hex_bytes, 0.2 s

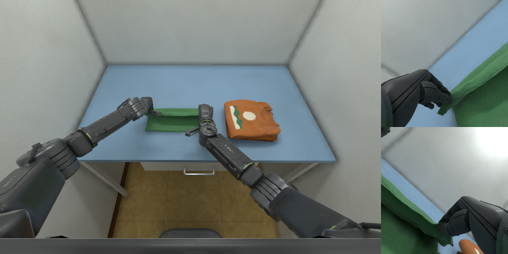R 53 622 529, 0 78 62, -1 -62 78, 0, tips 12 33 105, 14 43 105, 4 40 106, -10 38 102, -23 40 92. L -190 622 538, 0 98 18, 1 18 -98, 0, tips 12 -33 106, 17 -45 106, 4 -44 108, -10 -38 102, -24 -40 92. Base. Head 0 54. Camera 1498, 0 82 58, 100 0 0

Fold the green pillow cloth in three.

8077B8800800800800FFF8008008008008008008008008008008008008008008008068328327CB8047FFFF5800800800800800800800800800800800800800800800800800800800800
